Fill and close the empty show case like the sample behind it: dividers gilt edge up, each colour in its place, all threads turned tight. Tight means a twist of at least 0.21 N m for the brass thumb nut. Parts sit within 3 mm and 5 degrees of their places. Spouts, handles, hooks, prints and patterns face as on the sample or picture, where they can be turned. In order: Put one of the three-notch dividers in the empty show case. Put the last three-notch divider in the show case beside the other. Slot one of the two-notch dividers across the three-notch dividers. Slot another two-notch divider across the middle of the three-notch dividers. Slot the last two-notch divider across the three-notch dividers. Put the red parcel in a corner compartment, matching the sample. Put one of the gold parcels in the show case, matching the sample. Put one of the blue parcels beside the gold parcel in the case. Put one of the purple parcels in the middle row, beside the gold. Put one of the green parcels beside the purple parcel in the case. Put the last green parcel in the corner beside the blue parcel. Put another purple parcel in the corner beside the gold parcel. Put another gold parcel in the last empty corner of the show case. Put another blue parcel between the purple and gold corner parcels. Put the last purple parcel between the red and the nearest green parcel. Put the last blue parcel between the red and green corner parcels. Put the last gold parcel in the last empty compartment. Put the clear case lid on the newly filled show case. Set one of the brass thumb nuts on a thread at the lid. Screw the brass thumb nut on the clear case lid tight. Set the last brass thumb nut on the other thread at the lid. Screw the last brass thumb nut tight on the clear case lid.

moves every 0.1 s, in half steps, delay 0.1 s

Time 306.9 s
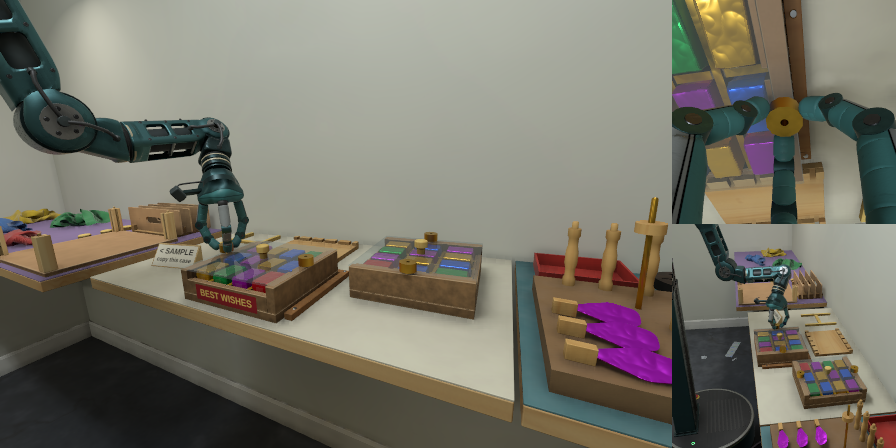C512 R438543416500600500448500586028t500478653i520511652m482511653e387482379

R498500499500400500500t500497500i503501500m497502500
R498500499501400498500
R500500500501402498500i501501500m497502500
R500500500500404500500
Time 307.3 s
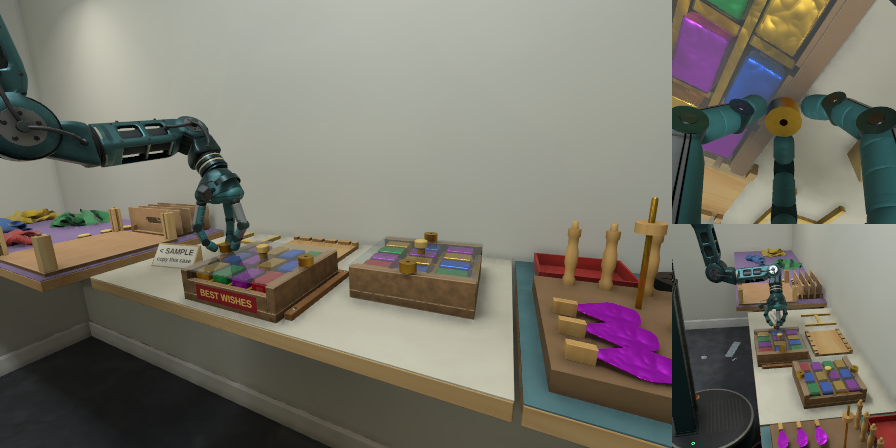C512 R437543416500600500404500528033t500475653i522513652m479512653e379485369

R501500498500402500500t500502500i499499500m502499500
R501500498500402500500t500506500i496498500m505497500
R501500498501406498500
R501500498501432498500t500506500i496497500m505497500
